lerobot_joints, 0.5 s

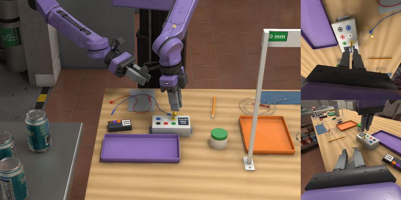R joints 76 36 77 99 -20 -5 90, 528 67 100, 31 89 -34, 95 -29 9, 22. L joints 111 -3 10 51 0 -72 116, 659 204 92, 3 16 -99, -98 18 0, 14. Torso joints 792. Camera 2001 423 979, -82 -19 -54, -22 98 0
{"right_j1.pos": 75.9, "right_j2.pos": 36.0, "right_j3.pos": 76.6, "right_j4.pos": 98.5, "right_j5.pos": -19.7, "right_j6.pos": -4.8, "right_j7.pos": 89.5, "right_grip.pos": 23, "left_j1.pos": 111.3, "left_j2.pos": -3.0, "left_j3.pos": 10.1, "left_j4.pos": 50.8, "left_j5.pos": 0.0, "left_j6.pos": -72.4, "left_j7.pos": 116.1, "left_grip.pos": 14, "t1.pos": 791.5}

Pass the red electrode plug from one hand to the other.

{"right_j1.pos": 91.1, "right_j2.pos": 20.6, "right_j3.pos": 56.4, "right_j4.pos": 113.3, "right_j5.pos": -16.0, "right_j6.pos": 61.4, "right_j7.pos": 76.0, "right_grip.pos": 23, "left_j1.pos": 123.9, "left_j2.pos": 17.1, "left_j3.pos": 19.9, "left_j4.pos": 71.4, "left_j5.pos": 9.9, "left_j6.pos": -69.7, "left_j7.pos": 102.5, "left_grip.pos": 27, "t1.pos": 792.5}
